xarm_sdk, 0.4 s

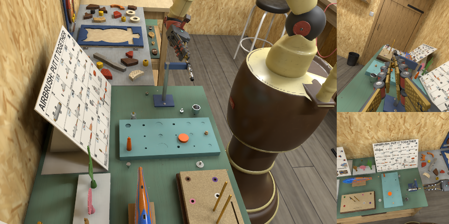R 436 -40 168, -6 100 0, 90 6 44, 7. Base. Camera 634 854 713, -13 -72 -68, -99 9 10
arm.set_servo_cartesian([436.4, -39.6, 167.5, 90.5, -63.8, -177.1])
arm.set_gripper_position(43)
base.move(0.0, 0.0, 0.0)

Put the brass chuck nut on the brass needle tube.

arm.set_servo_cartesian([433.1, -36.6, 167.7, 90.7, -63.9, -177.2])
arm.set_gripper_position(32)
